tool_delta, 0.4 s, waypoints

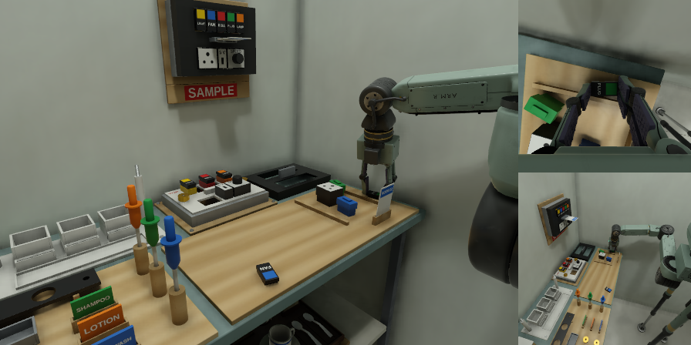R 299 305 748, 15 97 19, 79 0 -61, 44. Base. Camera 343, 0 32 95, 100 1 0

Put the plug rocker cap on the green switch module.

R503481454515500440490 B499500500
